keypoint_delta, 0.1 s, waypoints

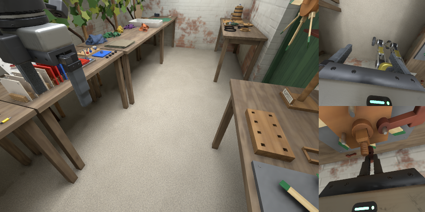R 568 376 18, 60 78 -16, 27 0 96, 11. L -197 160 237, 0 100 0, 94 0 -34, 110. Base. Camera 536, 0 63 77, 100 0 0

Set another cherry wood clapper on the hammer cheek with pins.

R500510500502500511497500490 L500500499 B500500500
